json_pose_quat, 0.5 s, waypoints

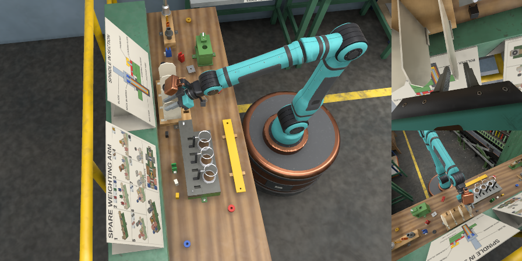R 675 -247 981, 75 -34 -57, 41 91 0, 32. Camera 975 459 2227, -24 -38 -89, -85 53 0
{"arm": {"position": [0.675, -0.247, 0.981], "rotation": [0.456, 0.186, 0.865, -0.098], "gripper": 0.032}}

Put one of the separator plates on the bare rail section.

{"arm": {"position": [0.683, -0.251, 0.978], "rotation": [0.457, 0.185, 0.864, -0.098]}}
